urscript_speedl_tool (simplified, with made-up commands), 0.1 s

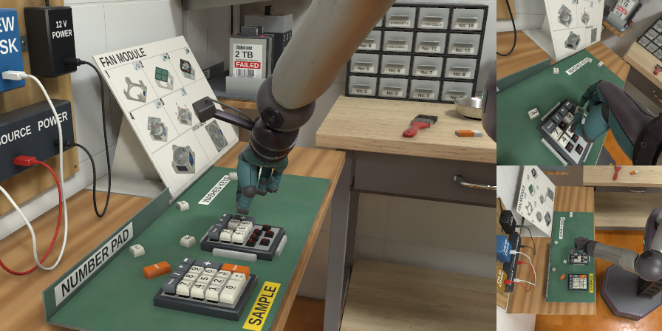R -7 346 785, -20 98 -1, -2 1 100, 6, tips 18 31 106, 18 60 108, 7 43 70, -10 41 62, -21 39 57. Base. Camera 398, 0 33 95, 100 -1 0

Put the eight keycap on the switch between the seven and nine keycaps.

speedl(in_tool([0.001, -0.059, 0.031, -0.14, 0.03, 0.54]), a=5)
rq_move(246)
set_thumb([0.000, 0.000, 0.000])
set_index([0.000, 0.000, 0.000])
set_middle([0.000, 0.000, 0.000])
set_ring([0.000, 0.000, 0.000])
set_little([0.000, 0.000, 0.000])
set_base([0.000, 0.000, 0.00])
